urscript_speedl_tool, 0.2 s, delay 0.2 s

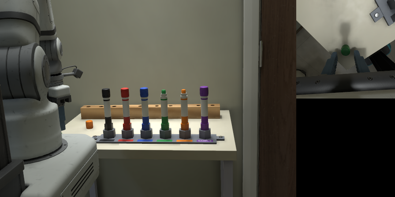R -287 303 1022, 0 100 0, 73 -1 -69, 37. Base. Camera 353, -1 23 97, 100 5 0

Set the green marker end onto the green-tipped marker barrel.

speedl(in_tool([0.000, 0.000, 0.041, 0.00, 0.00, 0.00]), a=5)
rq_move(169)
set_base([0.000, 0.000, 0.00])
